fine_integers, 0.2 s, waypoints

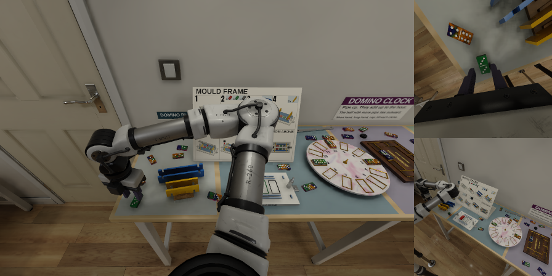R 507 277 891, 0 0 -100, -10 -99 0, 35. Base. Head 6 41. Camera 254 9 1385, 75 8 -66, 10 -99 0
50694,27746,89149,-31352,1602,-41,3470,0,0,0,1014,7221

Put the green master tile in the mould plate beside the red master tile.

50697,27702,89009,-31355,1532,-41,3470,-1,-13,0,1022,7220
